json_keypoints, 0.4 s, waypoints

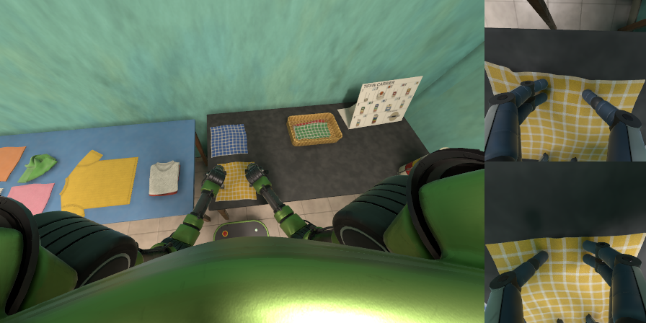R 421 -102 17, -2 0 -100, -100 6 2, 52, tips 0 -35 146, 12 34 147, -12 34 147. L 429 87 17, -1 0 -100, 100 -6 -1, 52, tips 0 35 145, 12 -34 147, -12 -35 146. Base. Camera 93 -7 962, 43 -5 -90, -11 -99 0
{"right": {"points": [423.0, -102.3, 137.4, 457.0, -104.7, 16.9, 385.4, -100.1, 18.0], "thumb": [0.0, -34.8, 145.5], "index": [11.5, 34.0, 146.6], "middle": [-11.5, 34.2, 146.7]}, "left": {"points": [430.4, 86.8, 137.0, 464.7, 84.6, 16.5, 392.9, 89.0, 17.5], "thumb": [0.0, 34.5, 145.1], "index": [11.5, -34.4, 146.6], "middle": [-11.5, -34.6, 146.4]}, "base": [0.0, 0.0, 0.000]}

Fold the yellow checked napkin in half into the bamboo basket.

{"right": {"points": [422.2, -102.1, 132.7, 456.6, -104.6, 12.1, 383.8, -99.9, 13.3], "thumb": [0.0, -34.5, 145.3], "index": [11.5, 33.9, 146.7], "middle": [-11.5, 34.9, 146.4]}, "left": {"points": [429.4, 86.8, 132.6, 464.3, 84.7, 12.1, 391.6, 88.9, 13.0], "thumb": [0.0, 35.5, 145.3], "index": [11.5, -34.7, 146.4], "middle": [-11.5, -34.2, 146.4]}, "base": [-0.1, 0.0, 0.000]}
